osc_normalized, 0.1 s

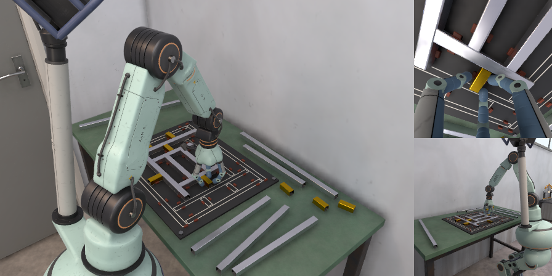R 336 107 22, 0 2 -100, 100 -1 0, 30, tips 0 -32 147, 15 10 147, -16 10 147. Base. Camera -239 -674 844, 49 67 -56, 79 -61 -3

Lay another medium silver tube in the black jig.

[0.000, 0.000, 0.000, 0.000, 0.000, 0.000, 0.55, 0.000, 0.000, 0.000, 0.000, 0.000, 0.000, 0.002, -0.008, 0.000, 0.000, 0.000, 0.000]
